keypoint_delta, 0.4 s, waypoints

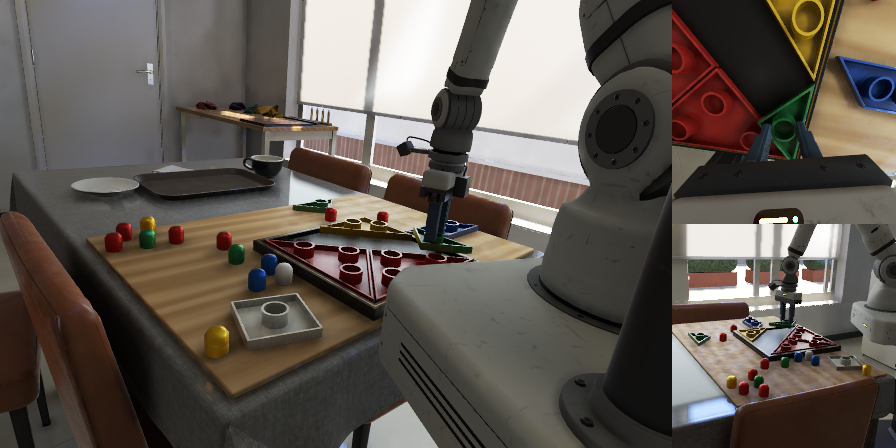R 211 252 761, 0 100 0, 52 0 85, 36. Camera 321, 3 32 95, 100 -9 0

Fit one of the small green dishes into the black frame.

R502507501503501510492501491
